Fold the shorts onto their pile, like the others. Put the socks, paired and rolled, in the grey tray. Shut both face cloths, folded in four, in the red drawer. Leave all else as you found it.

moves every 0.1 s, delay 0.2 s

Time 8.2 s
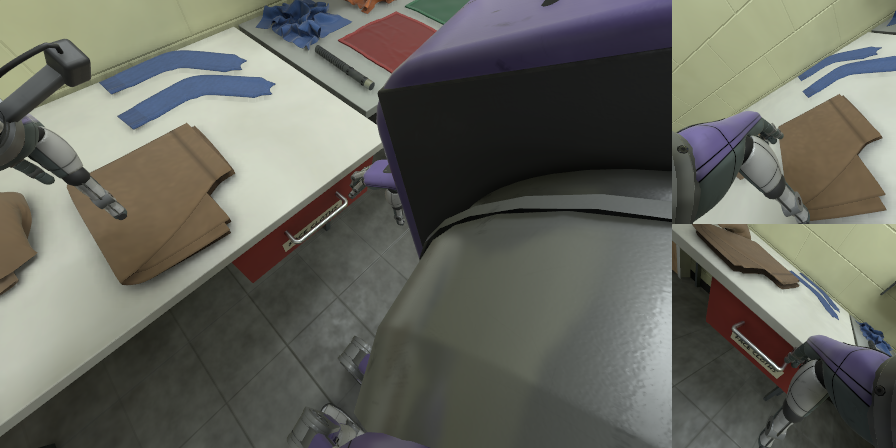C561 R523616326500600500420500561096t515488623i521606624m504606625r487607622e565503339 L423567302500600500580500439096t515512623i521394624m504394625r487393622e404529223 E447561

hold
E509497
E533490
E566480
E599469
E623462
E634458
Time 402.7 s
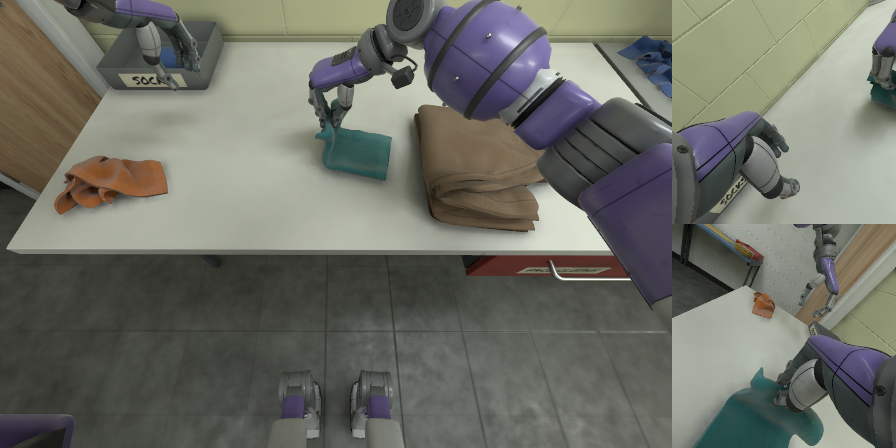C562 R498590358484599503403484519003t514532625i522550626m502551627r487548622e573553298 L432573369500600500465500406043t515482625i521424626m504425626r488424622e392516279 E500562

R519508497501500505500e518507489
R520509497501500506500e516509488
R519508496500500506500
R518508496500500505500
R517511497501500504500
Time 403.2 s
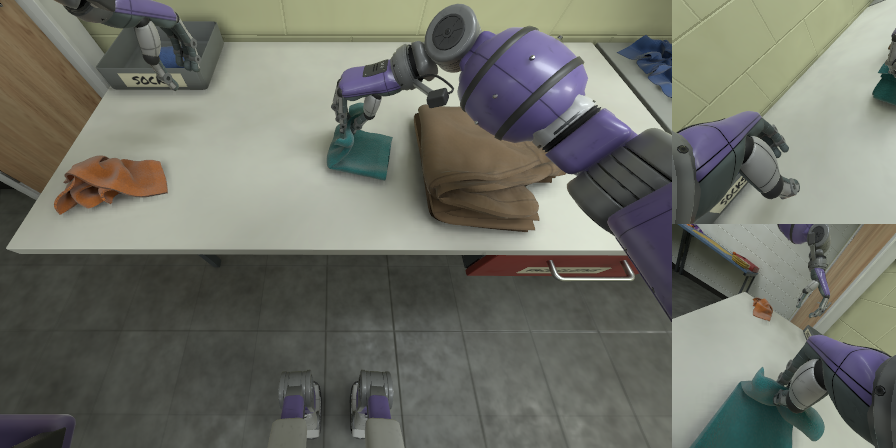C562 R508593357475597505405474518003t514533625i521551626m502551628r487548622e583557292 L432573369500600500465500406043t515482625i521424626m504425626r488424622e392516279 E500562

R515512498501500504500
R513513498501499504500
R513514497500499504500
R512513498500500504500
R512513498501500504500
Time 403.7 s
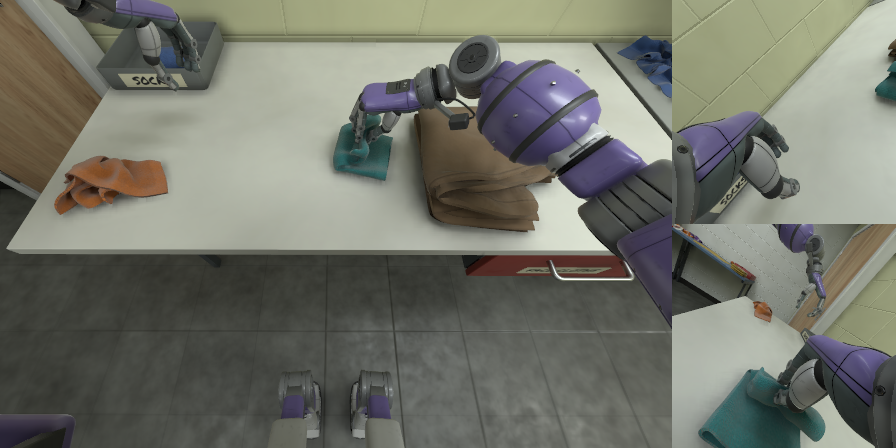C562 R515599355467594506407467517003t514533625i521551626m502551628r487548622e587562286 L432573369500600500465500406043t515482625i521424626m504425626r488424622e392516279 E500562

R507508499
hold
R500501500
hold
R500500499
R500500498500500499500
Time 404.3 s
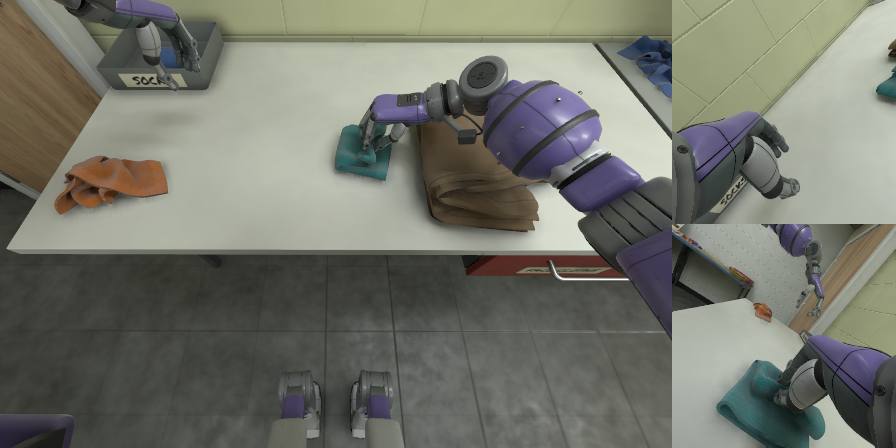C562 R519603354463593507409463517003t514533625i521551626m502551628r487548622e589565283 L432573369500600500465500406043t515482625i521424626m504425626r488424622e392516279 E500562

R500500496499500498500
R500499495499500498500
R500499495500500498500t506543479i496473486
R500499497500500497500t504530487i498486493m503494494r499507501
R500498499499500496500t501503498i500508500m501512498r499517501
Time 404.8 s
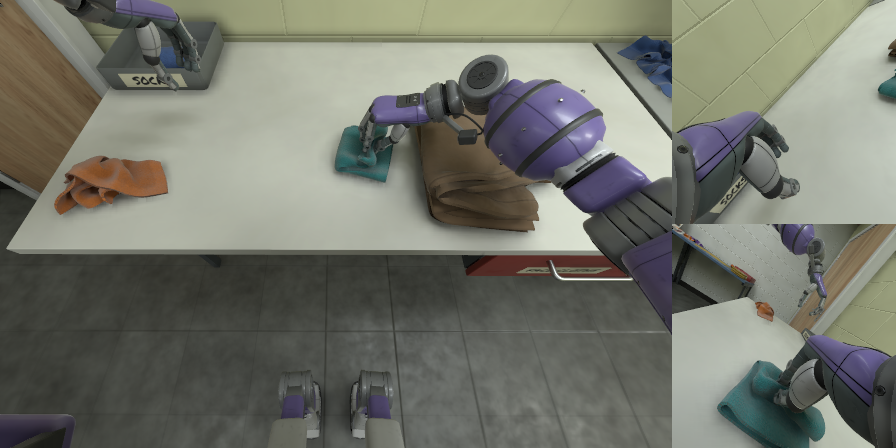C562 R519603353466594506408465517003t514533625i521551626m502551628r487548622e590565283 L432573369500600500465500406043t515482625i521424626m504425626r488424622e392516279 E500562

R500497500499500496500t501483500i500523500m501520499r500527500
R500497500499500496500t501479500i501522499m501523499r500520500
R500497500499500496500t501479500i500521498m501517499r502509499
R500497500499500496500t500492500i500509499m501508499r501506499
R500497500500500497500t500499500i500502500
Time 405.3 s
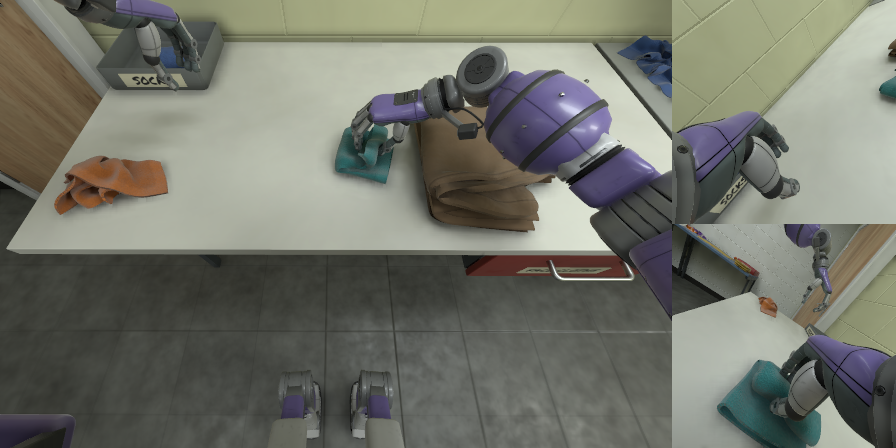C562 R520602352473596505406472518040t515519625i521573626m504574626r487573623e591563284 L432573369500600500465500406043t515482625i521424626m504425626r488424622e392516279 E500562

R500497500500500497500t500502500
R501497500499500496500
R500497500499500496500
R500497500499500496500
R499496500499500496500
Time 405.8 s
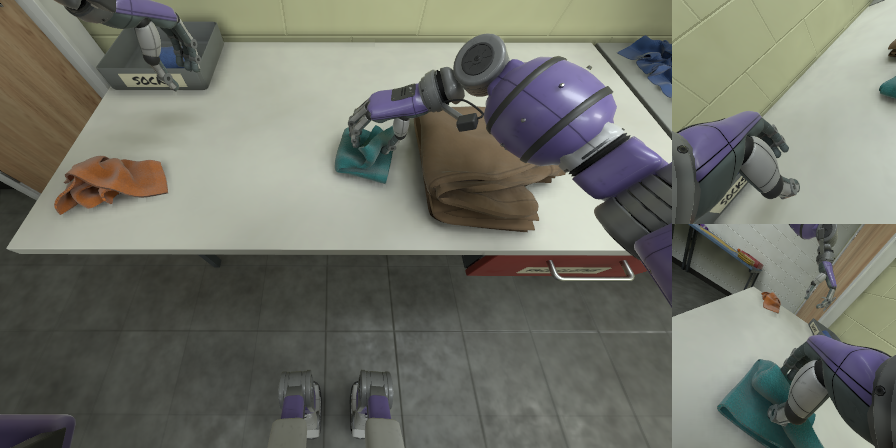C562 R520601352479598504404479518048t515515624i521578625m504578625r488578622e591560285 L432573369500600500465500406043t515482625i521424626m504425626r488424622e392516279 E500562

R497491500500500496500e500490506
R495485501500500496500e500488507
R495481501499500496500e498488508
R494481501499500497500e496489508
R494481502499500497500
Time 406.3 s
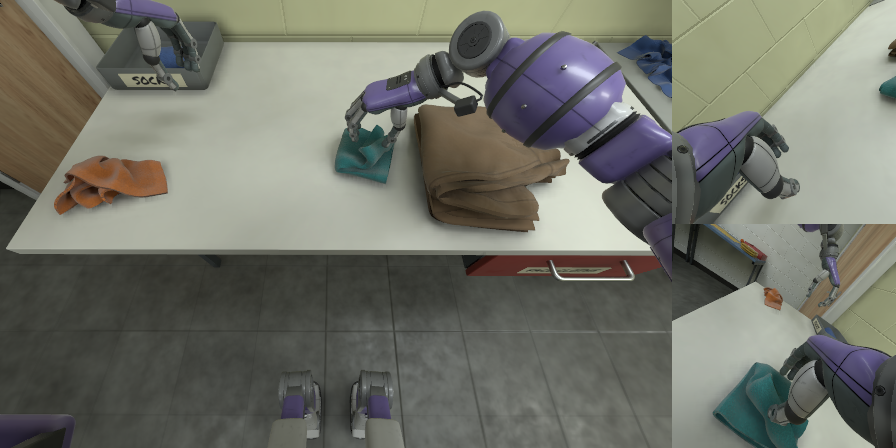C562 R519595352487599503403486518048t515516624i521578625m504578625r488578622e590556288 L432573369500600500465500406043t515482625i521424626m504425626r488424622e392516279 E500562

R494483501499500496500
R497490500
R499495500
hold
hold
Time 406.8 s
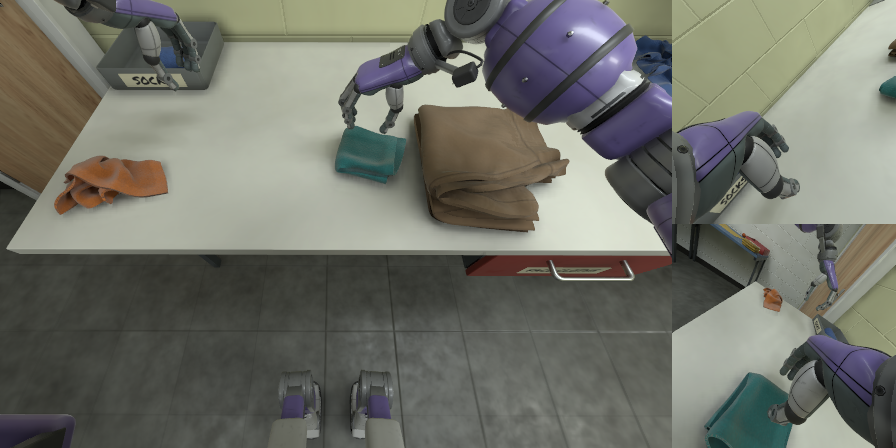C562 R517588353492600501402492519048t515516624i521578625m504578625r488578622e588551292 L432573369500600500465500406043t515482625i521424626m504425626r488424622e392516279 E500562

R501502498500507500500t500501500i500499500m500499500r500499500
R502503496500514499500t500505500i500495500m500495500r500495500
R503503494500518499500
R503503494499518500500i500498500m500499500
R503503494499517500500t501515498i500492499m500496499
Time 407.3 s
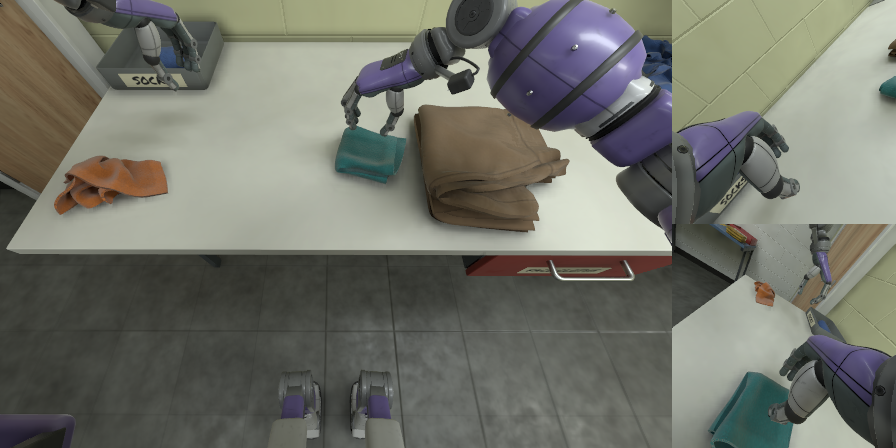C562 R517588352493600502405493531042t515518624i521575625m504576625r488575622e591551290 L432573369500600500465500406043t515482625i521424626m504425626r488424622e392516279 E500562

R503503494500517499500t500502500i500498500m500499500
R503503494500518499500t500510498i500493499m500495499
R503503494499517500500t499493501i500503501m500500501e508499494
R503503494499517500500i500503500m500501500
R503503494500518499500
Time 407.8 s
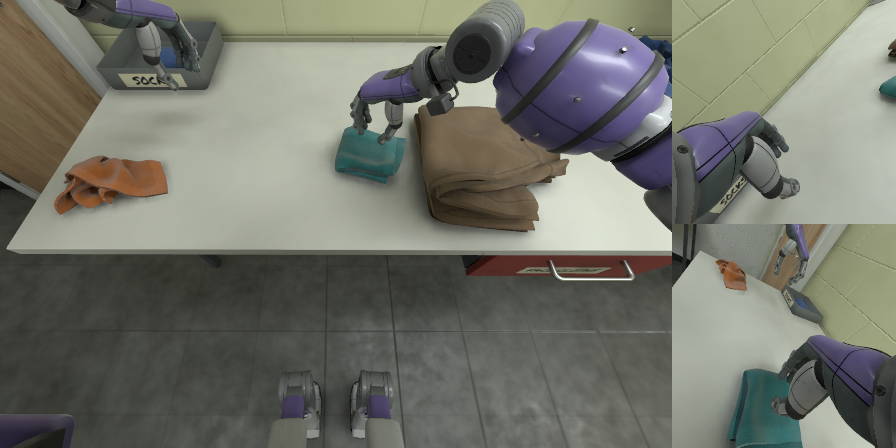C562 R519590349495600504421494561027t516528623i521568625m504571625r488573622e597552285 L432573369500600500465500406043t515482625i521424626m504425626r488424622e392516279 E500562

R503503494500518499500i500502500
R503503494499518499500
R503504495499518500500
R503505496500518500500
R504506496500519500500
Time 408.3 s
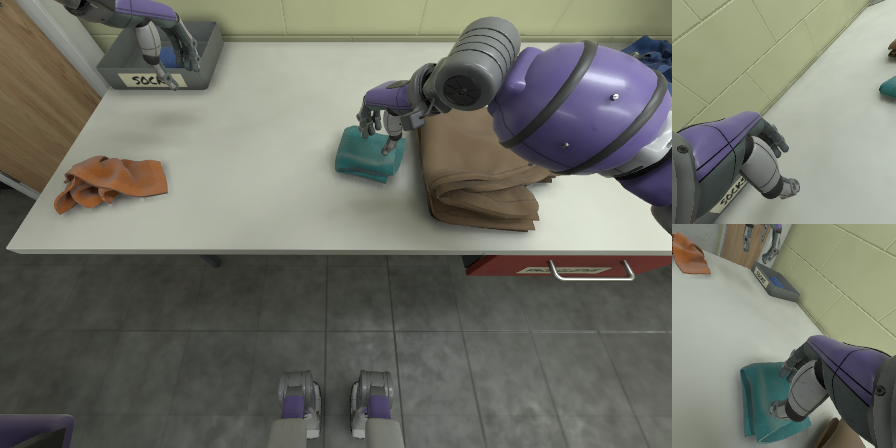C562 R521591345497600504444495583037t515521624i521573625m504573625r488573622e599553283 L432573369500600500465500406043t515482625i521424626m504425626r488424622e392516279 E500562

R503506496500519500500
R503506496500518500500
R503506496500518500500e494506502
R504506495500519500500
R503506495500519499500
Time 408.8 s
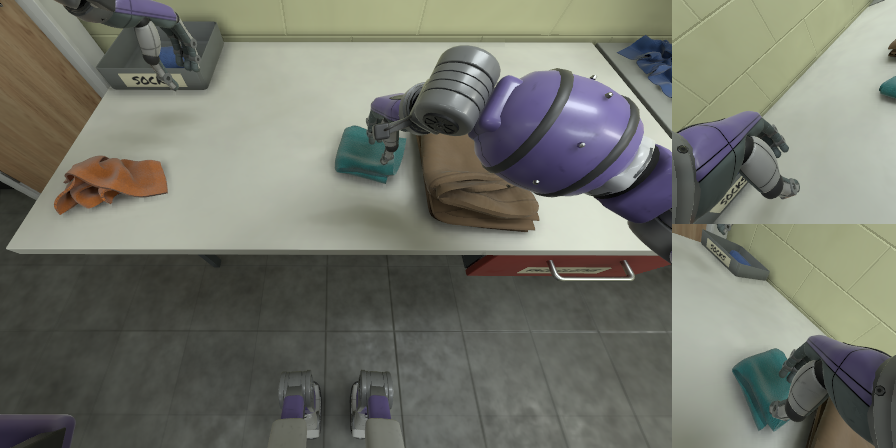C562 R523594343498600505476495597037t515521624i521573625m504573625r488573622e597558282 L432573369500600500465500406043t515482625i521424626m504425626r488424622e392516279 E500562

R503506495500519499500
R503506497500517500500
R502510498500511500500
R501515499
R500516500
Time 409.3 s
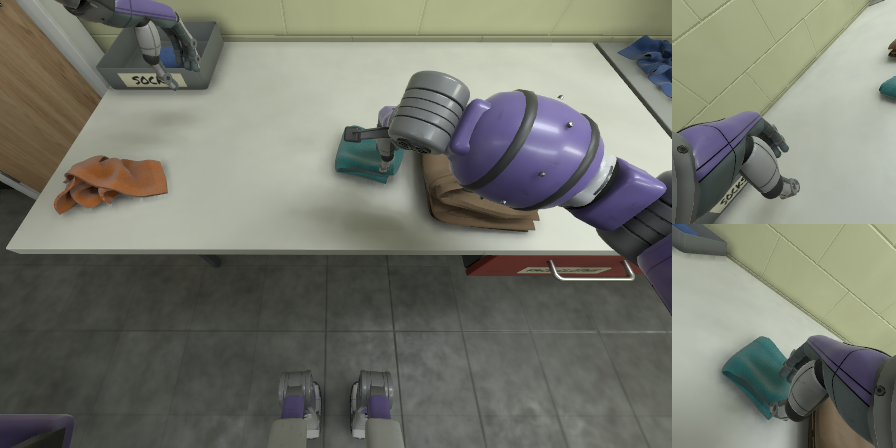C562 R525598341500600505509495599037t515521624i521573625m504573625r488573622e592562283 L432573369500600500465500406043t515482625i521424626m504425626r488424622e392516279 E500562

R500516500
R500509500
hold
hold
Rt500504500i500497500m500498500r500497500
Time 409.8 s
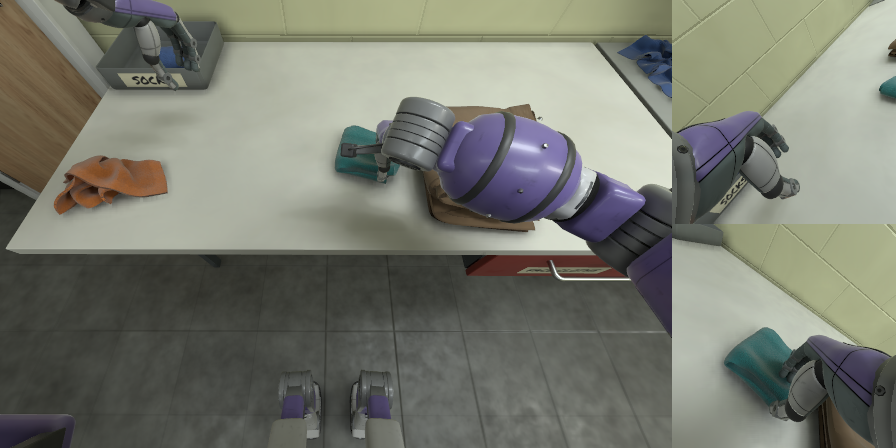C562 R525604341501600505510495599037t515521624i521573625m504573625r488573622e591565282 L432573369500600500465500406043t515482625i521424626m504425626r488424622e392516279 E500562

Rt500506500i500495500m500496500r500494500
R500500501i500495500m500496500
Rt500505500i500495500m500496500r500494500
Rt500505500i500495500m500496500r500494500
Ri500495500m500496500r500494500
Rt500504500i500494500m500496500r500494500
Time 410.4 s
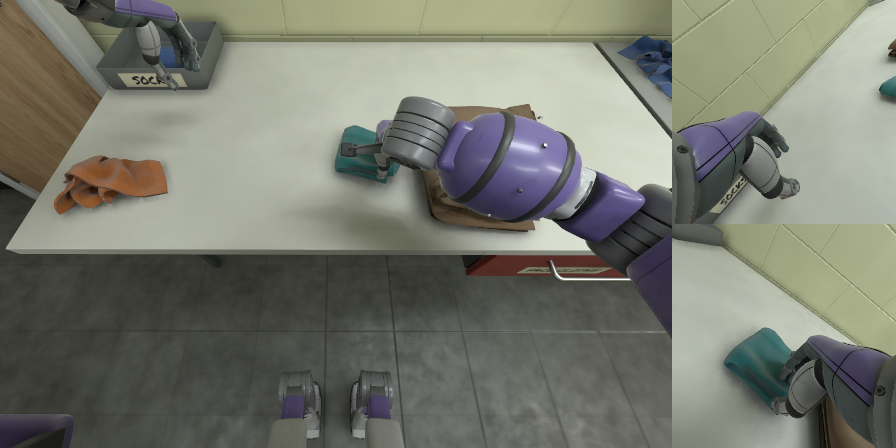C562 R525604341501600505510495599025t515527625i521567626m504568625r488566622e591565282 L432573369500600500465500406043t515482625i521424626m504425626r488424622e392516279 E500562

Rt500504500i500494500m500496500r500494500
Rt500505500i500494500m500496500r500494500
Rt500505500i500494500m500496500r500494500
Rt500505500i500494500m500496500r500494500
Rt500505500i500493500m500495501r500494500
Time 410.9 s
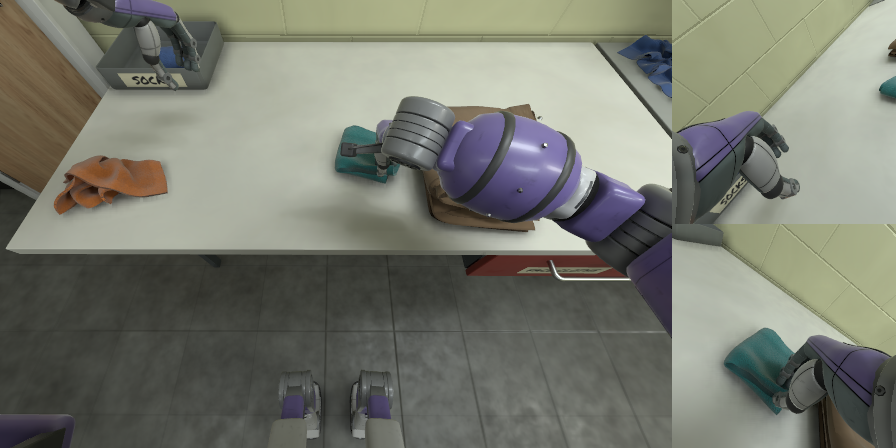C562 R525604341501600505510495599011t515534625i521558626m504562625r488556622e591565282 L432573369500600500465500406043t515482625i521424626m504425626r488424622e392516279 E500562

Rt500506500i500493499m500495500r500494499
Rt500507499i500492498m500495500r500495499
Rt500509499m500494500
Rt500504499i500495499m500494500
Rm500493499
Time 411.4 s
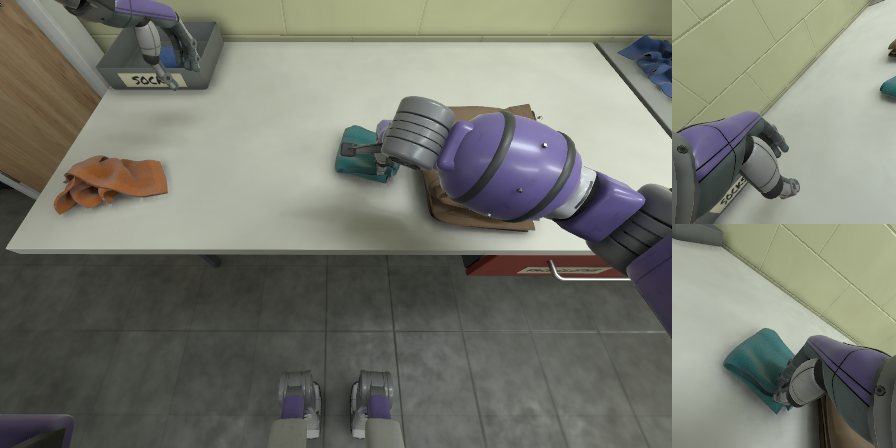C562 R525604341501600505510495599003t516536626i522554627m504556626r487548621e591565282 L432573369500600500465500406043t515482625i521424626m504425626r488424622e392516279 E500562

Rm500492498
Rt501522492i498488495m500494496
Rt503537484i497480491m501491494
Rt505548474i497474486m501487491
Rm501487492
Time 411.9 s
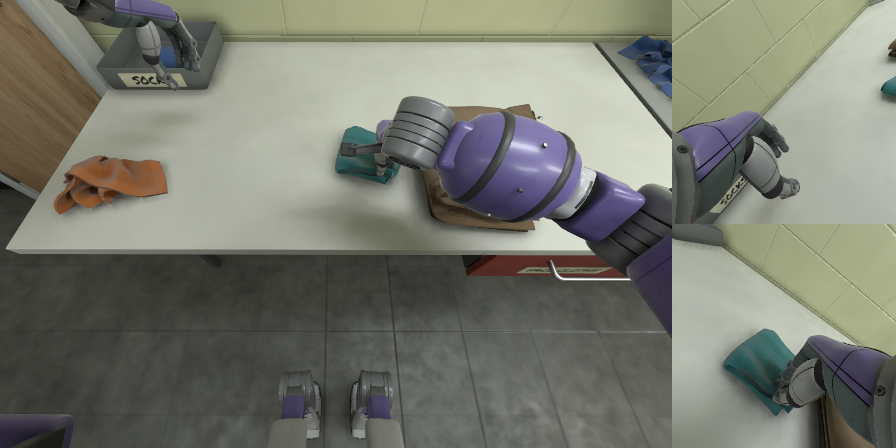C562 R525604341501600505510495599002t515535626i521551626m504552626r487547621e591565282 L432573369500600500465500406043t515482625i521424626m504425626r488424622e392516279 E500562

Rt505545475
R501501501
Rm497487493
R500500501
R500500501
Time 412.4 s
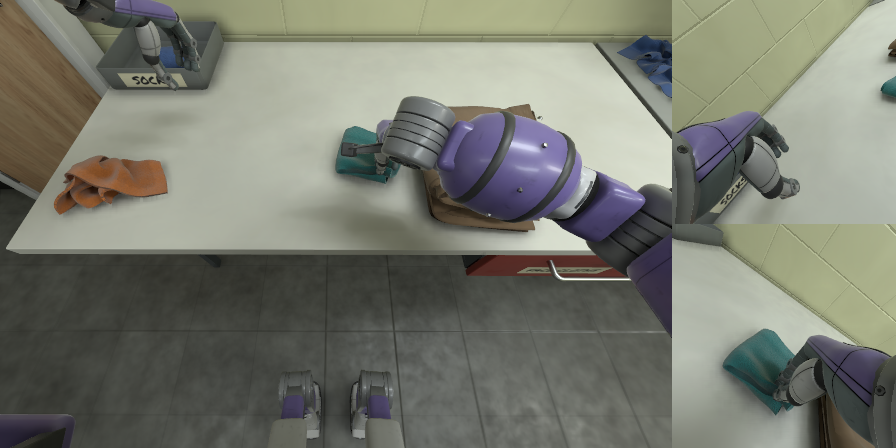C562 R525605341501600505510495599000t516538626i521553627m508552626r487547621e591565282 L432573369500600500465500406043t515482625i521424626m504425626r488424622e392516279 E500562

R500500501
R500500501
R500500501
R500500501
R500500501
hold
R499497500501499500500e501496502
R498493500503499500500
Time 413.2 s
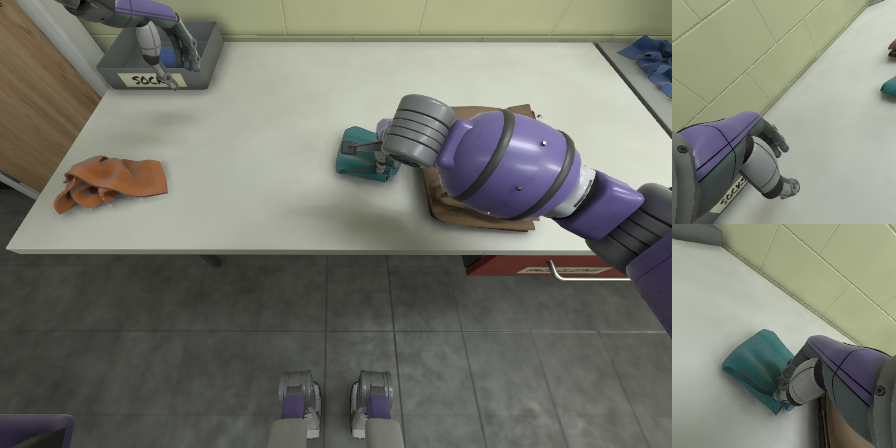C562 R525604342501600505510495599000t516538626i521553627m509552626r487547621e591565282 L432573369500600500465500406043t515482625i521424626m504425626r488424622e392516279 E500562

R498492500504499500500
R498493500503499499500
R497496500502498499500
R495499500502497500500
R494501500502497500500
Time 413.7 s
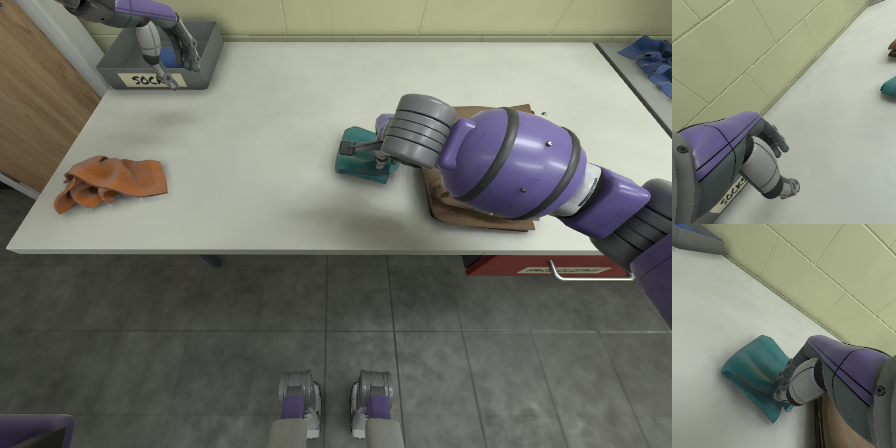C562 R524601342501599510508490599000t517538626i521553627m509552626r487547621e591564282 L432573369500600500465500406043t515482625i521424626m504425626r488424622e392516279 E500562

R494501501502497500500
R495500501502497500500
R495500501501497500500
hold
hold
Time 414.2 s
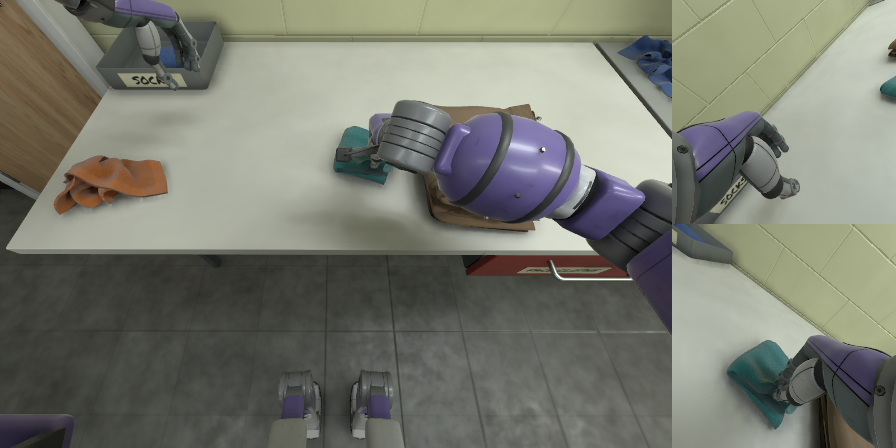C562 R521601343501599514502486599000t517538626i521554627m509552626r487547621e590565283 L432573369500600500465500406043t515482625i521424626m504425626r488424622e392516279 E500562

hold
R500502498
R500504496
R499505496
R499505496t504543476i497475488
Rt502531485i498483493m496494496r499506501
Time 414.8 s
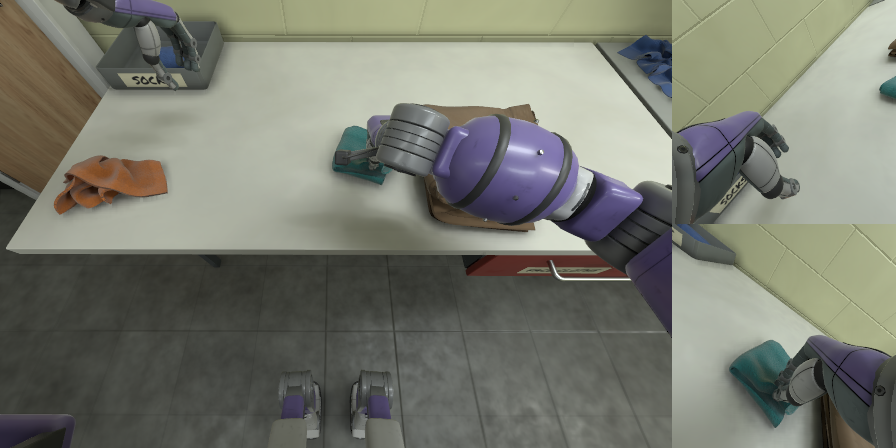C562 R521602342501599513501487599000t517538626i521554627m509552626r487547621e590565282 L432573369500600500465500406043t515482625i521424626m504425626r488424622e392516279 E500562

Rt500505496i499502499m495511501r499515501
R500500499t499485499i500516499m498518500r500525502
Rt500481499i501519500m498514499r500516500
Rt500480500i501519498m499513499r501509499
Rt500491500i500508499m499506500r501505499
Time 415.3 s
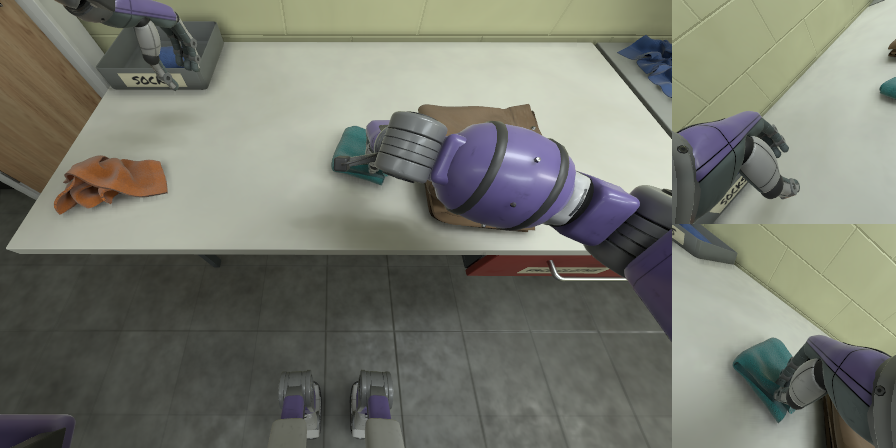C562 R520603341501599514501486599007t515537624i520558626m505562626r486561623e590566282 L432573369500600500465500406043t515482625i521424626m504425626r488424622e392516279 E500562

Rt500499500i500501499m500503500
hold
hold
hold
R500500499
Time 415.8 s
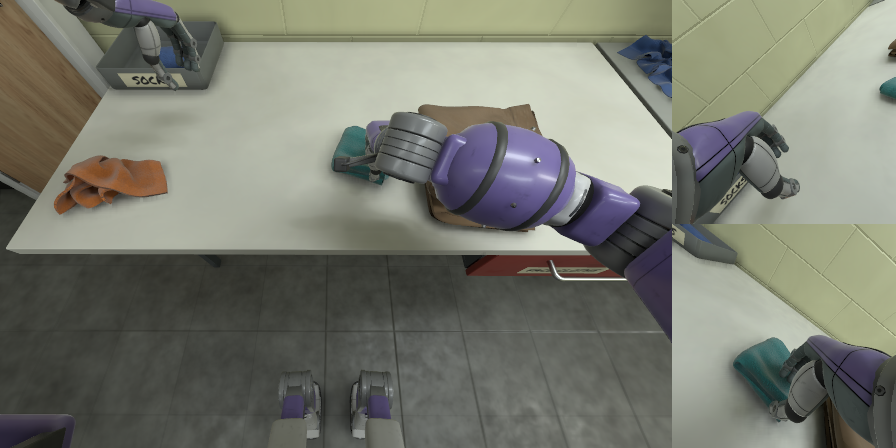C562 R520603341501599514501486599037t515521624i521573625m504573625r488573622e590566282 L432573369500600500465500406043t515482625i521424626m504425626r488424622e392516279 E500562

hold
R501500499
R501499499
R500499499
hold
R500500499
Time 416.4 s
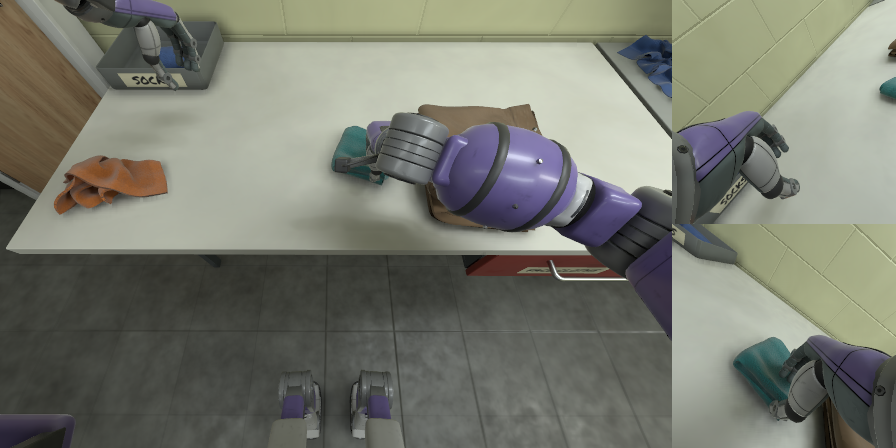C562 R520603340501599514501486599037t515521624i521573625m504573625r488573622e591566281 L432573369500600500465500406043t515482625i521424626m504425626r488424622e392516279 E500562

R500500498
hold
hold
hold
R502485497499497500500
R504470494497494500500e511482504
